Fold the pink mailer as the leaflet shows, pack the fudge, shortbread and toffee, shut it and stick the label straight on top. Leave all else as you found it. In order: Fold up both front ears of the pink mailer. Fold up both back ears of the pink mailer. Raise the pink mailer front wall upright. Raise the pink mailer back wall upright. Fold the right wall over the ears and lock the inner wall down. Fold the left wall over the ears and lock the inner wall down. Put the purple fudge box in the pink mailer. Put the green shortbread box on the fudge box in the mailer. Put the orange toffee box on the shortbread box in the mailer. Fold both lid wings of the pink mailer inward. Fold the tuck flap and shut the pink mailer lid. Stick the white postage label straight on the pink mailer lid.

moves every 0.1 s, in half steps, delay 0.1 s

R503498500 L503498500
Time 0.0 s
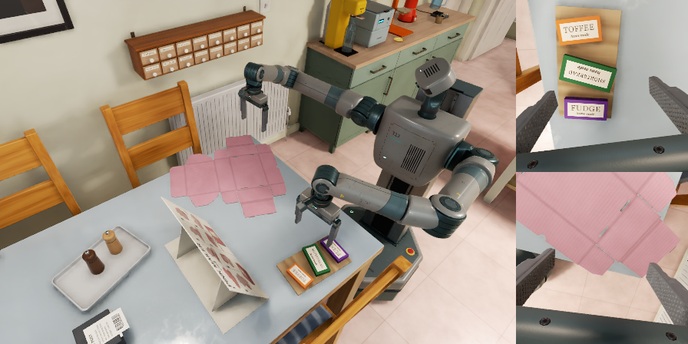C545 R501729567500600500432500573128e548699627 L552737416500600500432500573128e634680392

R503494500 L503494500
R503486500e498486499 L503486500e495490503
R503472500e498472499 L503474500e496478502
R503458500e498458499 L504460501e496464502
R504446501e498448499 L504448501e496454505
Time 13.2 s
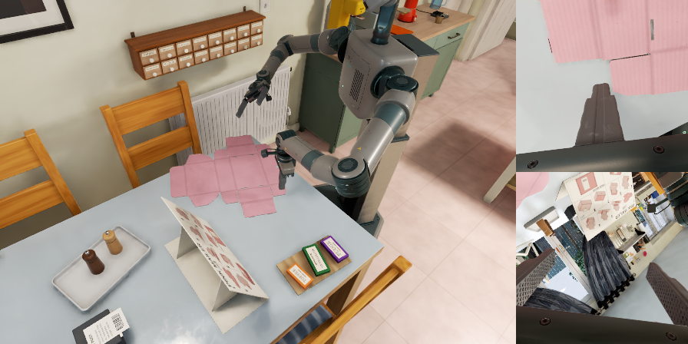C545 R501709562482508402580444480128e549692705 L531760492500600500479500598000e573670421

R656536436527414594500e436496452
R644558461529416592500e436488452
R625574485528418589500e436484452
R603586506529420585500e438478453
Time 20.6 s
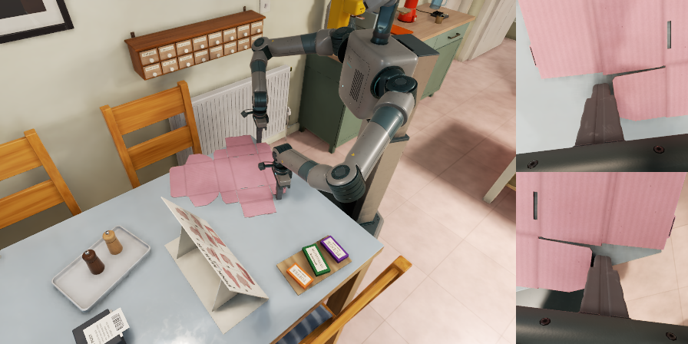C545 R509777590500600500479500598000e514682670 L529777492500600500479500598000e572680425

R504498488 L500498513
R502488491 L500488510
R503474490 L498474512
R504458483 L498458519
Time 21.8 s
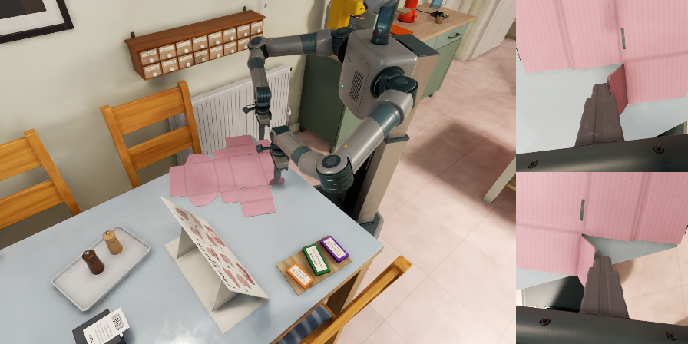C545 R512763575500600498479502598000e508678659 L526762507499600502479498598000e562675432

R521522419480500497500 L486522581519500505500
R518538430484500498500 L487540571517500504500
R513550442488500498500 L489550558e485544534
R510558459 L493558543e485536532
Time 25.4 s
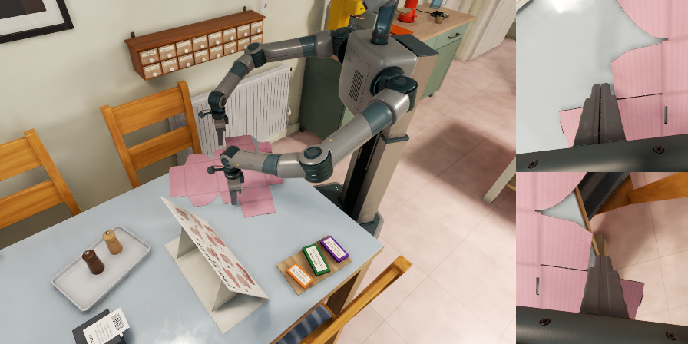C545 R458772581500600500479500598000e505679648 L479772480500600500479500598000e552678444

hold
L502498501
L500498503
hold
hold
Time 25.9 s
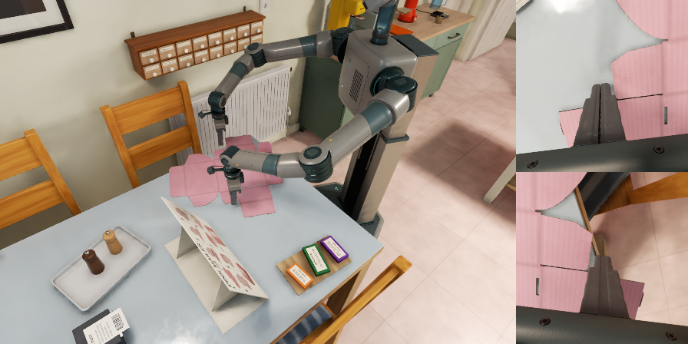C545 R458772581500600500479500598000e505679648 L479772481500600500479500598000e552678444

hold
R504508501 L506506499
R504518501 L507516501
R506528502500502500500 L508526499
R506528499 L506526502
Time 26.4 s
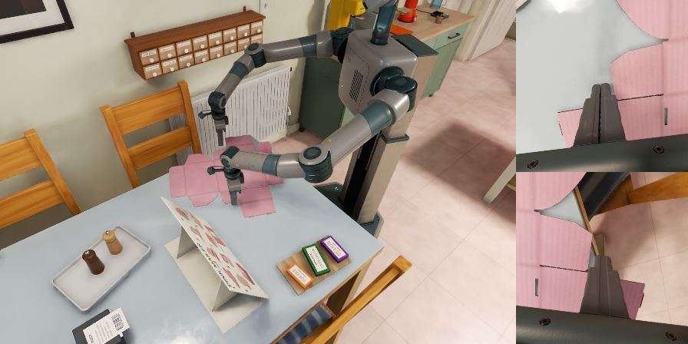C545 R458774581500600500479500598000e506680647 L480774481500600500479500598000e552679444

R507518488 L503518512e492508517
R509508476499500502500 L498508522
R507500478 L499500520
R506500487 L500498513
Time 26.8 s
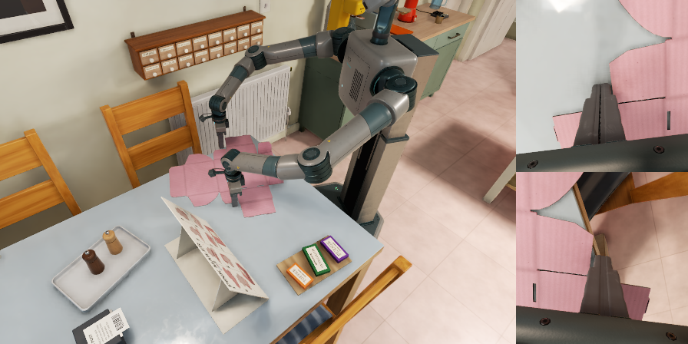C545 R459777579500600500480500598000e506682645 L480777482500600500479500598000e551680446

R503494493 L501492508
R503486493 L501486508
R503476493 L501474508
R503464490 L500466513
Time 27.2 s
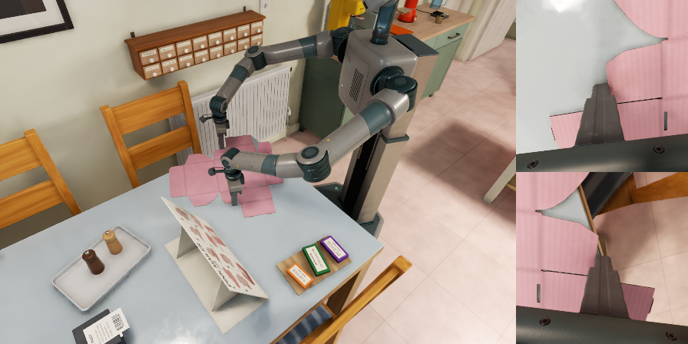C545 R459776579500600501480499598000e505681645 L480776483500600499479501598000e551679446

R506458487 L500458516
R505458484 L498458519
R507470485 L498468516503502500500
R505488491 L500488510
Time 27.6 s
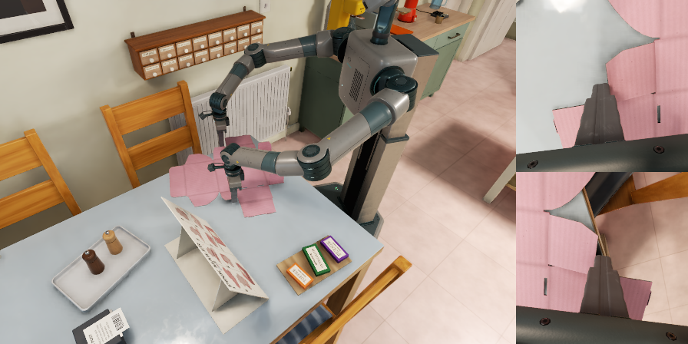C545 R459770578500600501480499598000e505678646 L479770484500600499479501598000e550676445

R501526508 L503528493
R497558523 L507558478
R498556522 L506556479
R498530512 L505530491
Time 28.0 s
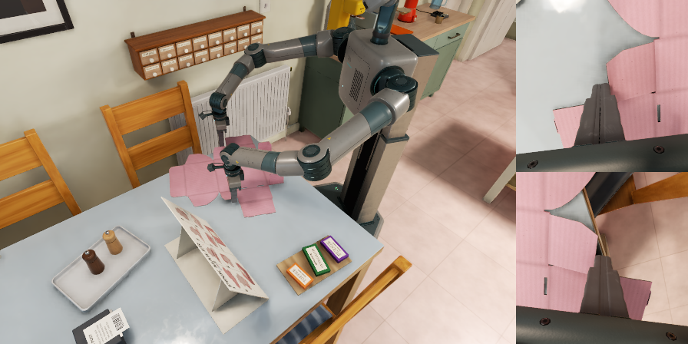C545 R459775579500600500480500598000e506682646 L480775482501600500480501598000e551680445

R502504494 L501504506
R506500487 L500498516
R505498484 L499498517
R504496488 L498496512
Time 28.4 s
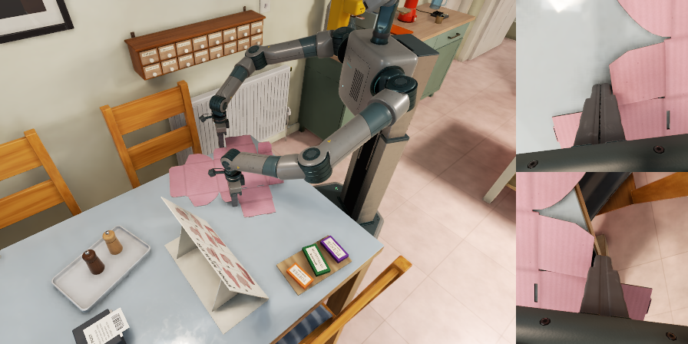C545 R459777579500600500480500598000e506682645 L480777483500600500480500598000e551681446

R504486488 L498484509e492490507
R506472487 L498470512e492482504
R506454479 L497452520e490474502
R508442471 L496444530502500501500e487474507
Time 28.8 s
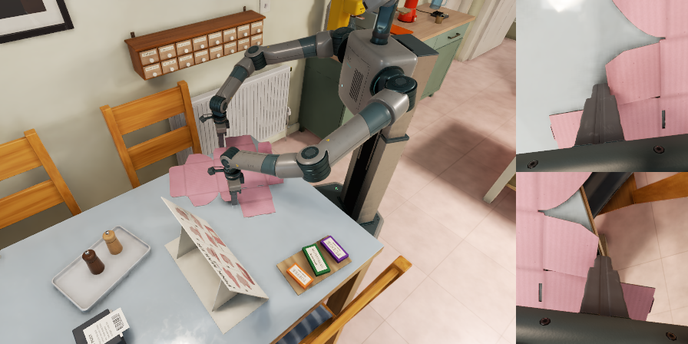C545 R459775578500600501480499598000e505680645 L479775483501600499480501598000e550678446

R511440460 L495442542
R512444450 L493446551
R515454440496500499500 L490456561504500501500
R517466431494500498500 L488466570507500501500
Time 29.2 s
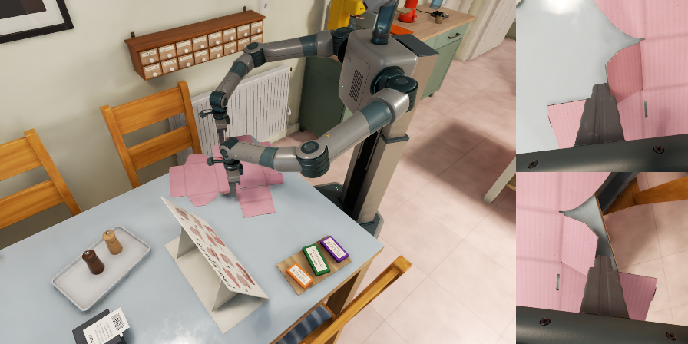C545 R461765573500600501480499598000e503676642 L478765489500600499480501598000e548674448

R518484420488500498500 L486484581513500503500
R519496413483500496500 L484496587517500504500
R520518414480500497500 L485518586519500505500e487530536
R518532423481502498500 L487534577517500504500e486534540
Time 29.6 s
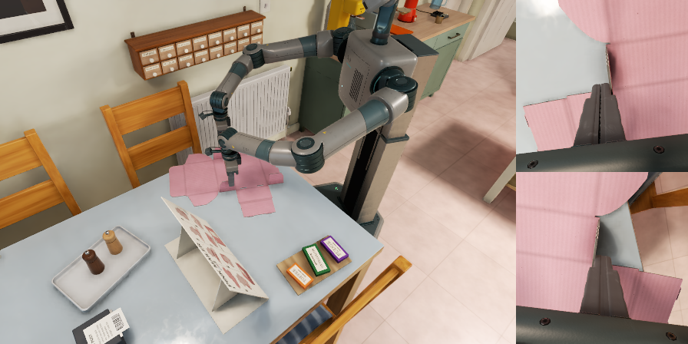C545 R463763559501600494480507598000e503678636 L475763503499600507480493598000e545676453

R513530449488500498500 L492530552
R507516475493500499500 L496518527506500502500
hold
L503498502502500501500
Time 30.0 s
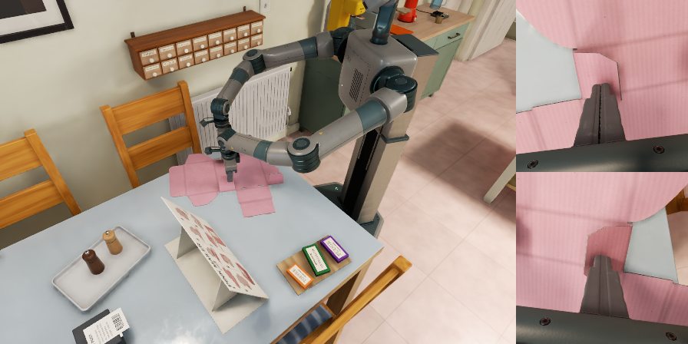C545 R465768551503599487480513597000e504681633 L474768511498599513480487597000e544679456

R503498500
hold
hold
hold
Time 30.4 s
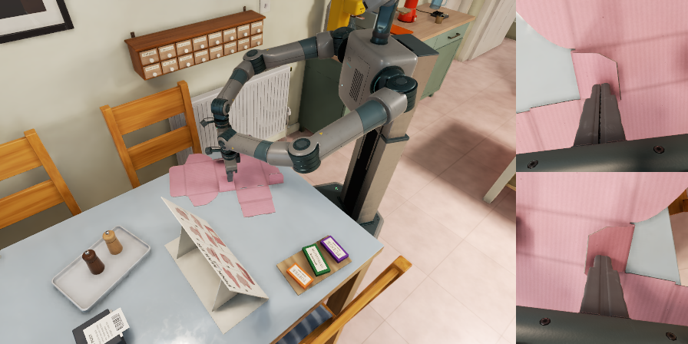C545 R465768551503599486480514597000e504681633 L474768511497599513480486597000e544679456

R504520488 L498520512
R506540479 L498540522
R507548478 L497548523
R503538487 L499540514
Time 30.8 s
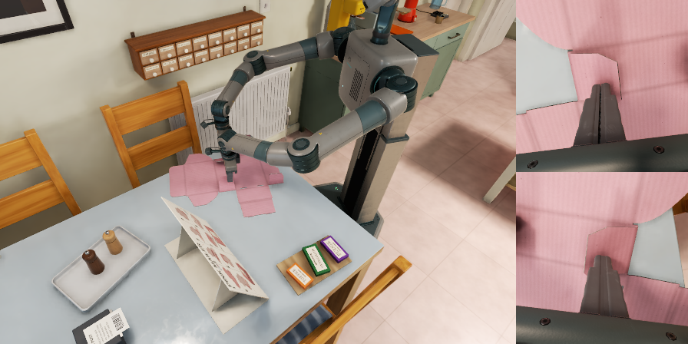C545 R466772548503599486480514597000e504684629 L473771513497599513480486597000e543682459

R502522494 L501520506
R503504500 L503502502
R502478507 L505476494
R499446517 L507444485
